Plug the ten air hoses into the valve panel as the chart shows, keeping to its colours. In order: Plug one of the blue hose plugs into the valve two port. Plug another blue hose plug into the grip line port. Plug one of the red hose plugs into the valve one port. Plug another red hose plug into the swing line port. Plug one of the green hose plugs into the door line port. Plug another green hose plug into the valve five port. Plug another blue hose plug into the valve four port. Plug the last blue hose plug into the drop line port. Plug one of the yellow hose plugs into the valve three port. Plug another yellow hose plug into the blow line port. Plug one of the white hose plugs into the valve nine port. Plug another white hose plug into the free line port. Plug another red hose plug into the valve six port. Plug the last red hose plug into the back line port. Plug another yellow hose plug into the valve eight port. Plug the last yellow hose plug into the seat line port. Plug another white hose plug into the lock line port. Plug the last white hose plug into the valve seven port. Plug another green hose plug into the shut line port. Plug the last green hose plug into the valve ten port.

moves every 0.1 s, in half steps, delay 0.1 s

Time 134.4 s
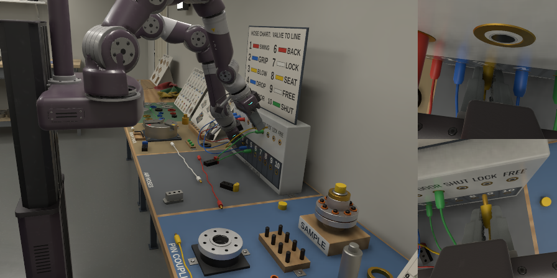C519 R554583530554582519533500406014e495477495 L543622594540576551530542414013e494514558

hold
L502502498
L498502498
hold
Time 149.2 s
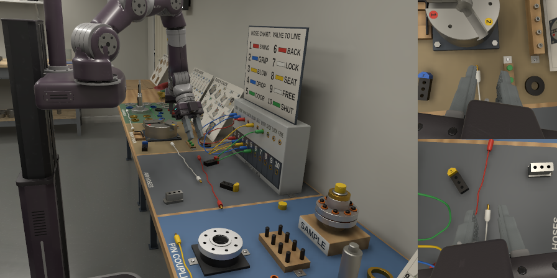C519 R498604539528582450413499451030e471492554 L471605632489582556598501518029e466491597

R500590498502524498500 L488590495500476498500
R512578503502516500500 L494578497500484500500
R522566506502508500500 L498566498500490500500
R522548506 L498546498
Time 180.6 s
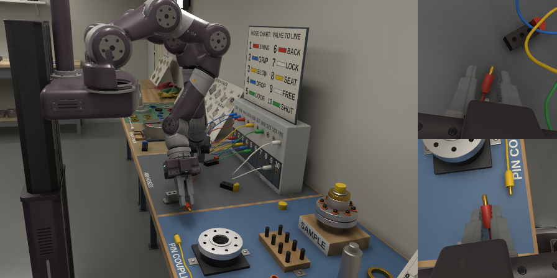C519 R497624461521582447407500462014e507512504 L500629559502582557600500497029e483514532

L505528492500522500500
L505536490500522500500
L505534490498516500500
L500530496498510500500
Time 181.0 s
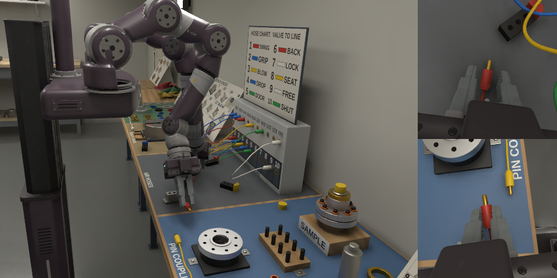C519 R497624461521582447407500462014e507512504 L501636557509582557599500484029e482520530

L500522500
L498512502
L498504500
L498502500
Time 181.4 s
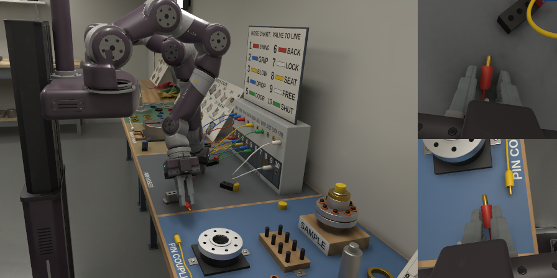C519 R497624461521582447407500462014e507512504 L502639557510582556598500482029e481523530

hold
hold
L498500500500500500471
hold
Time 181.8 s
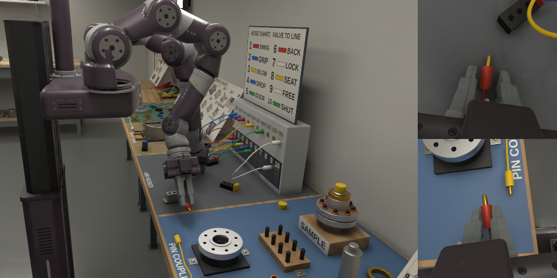C519 R497624461521582447407500462014e507512504 L502639557511582556598500482016e481524530

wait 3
R498498502
hold
hold
R498492500 L490486499
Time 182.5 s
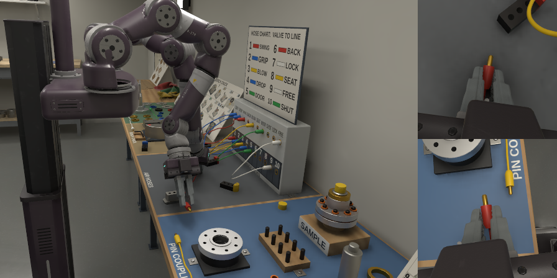C519 R497624461521582447407500462014e507512504 L502639557511582556598500482014e481524530

R500484502 L478468496
R505470507502496500500 L466442495
R511454511502490500500 L460420494500502500500
R523436516504484502500 L458404500500504500500
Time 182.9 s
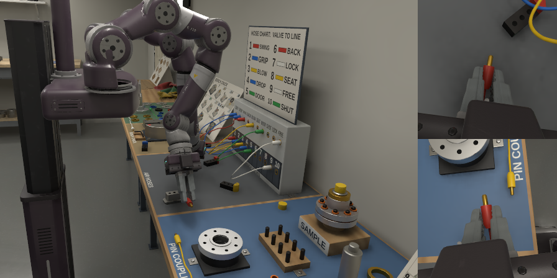C519 R498618463523583449409500459014e507505503 L496628555512582556598499481014e479512528

R534426525504478502500 L459398506502506502500
R541418530506474505500 L463396510502506502500
R543416532506472505500 L465396513502506502500
R545414531506472505500 L467396513502506500500
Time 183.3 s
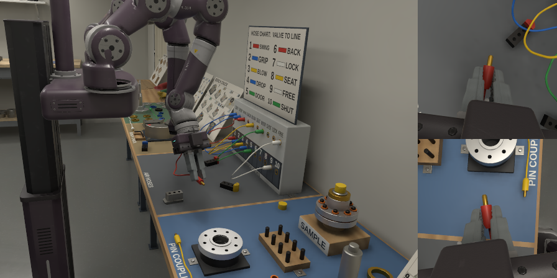C519 R507601468529586457418499443014e503484499 L489607557515582555597499475014e472490529

R545414533506472505500 L465396513502506500500
R543414532505472507500 L465396513502506500500
R543418536503472506500 L468400515502508502500
R546430549504470504500 L479414526502510502500
